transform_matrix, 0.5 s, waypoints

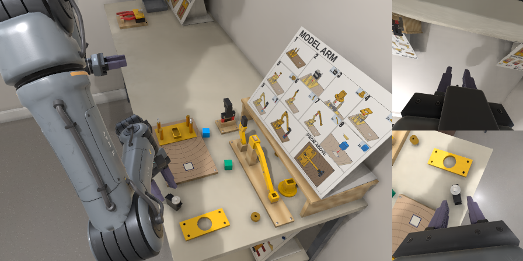R 205 -193 54, 28 -41 -87, -83 -56 0, 44. L 177 434 111, 100 0 0, 0 100 -1, 29. Base. Camera 140 -680 793, 21 67 -71, 95 -30 1
right matrix: 0.489 -0.827 0.277 0.205 -0.720 -0.562 -0.408 -0.193 0.493 0.000 -0.870 0.054; gripper: 0.044
left matrix: 0.002 0.001 1.000 0.177 -0.009 1.000 0.000 0.434 -1.000 -0.009 0.002 0.111; gripper: 0.029
base: 0.000 0.000 0.000

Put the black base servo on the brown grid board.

right matrix: 0.482 -0.832 0.275 0.212 -0.721 -0.554 -0.416 -0.204 0.499 0.002 -0.867 0.032
left matrix: -0.005 -0.004 1.000 0.177 -0.015 1.000 0.004 0.434 -1.000 -0.015 -0.005 0.111
base: 0.000 0.000 0.001
